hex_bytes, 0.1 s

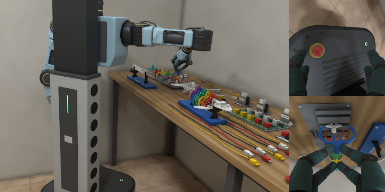R 211 286 1650, -23 82 52, -92 -1 -40, 9, tips 18 -12 131, 19 13 131, -19 7 129, -19 -7 129. L -294 828 1530, 53 85 -4, 76 -49 -43, 112, tips 19 66 131, 19 -66 131, -19 -66 131, -19 66 131. Base. Camera 1173, 1 27 96, 100 -5 0

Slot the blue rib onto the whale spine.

72D8CF826800800800FFF800800800800800800800800800800800800800800800800800800000800800800800800800800800800800800800800800800
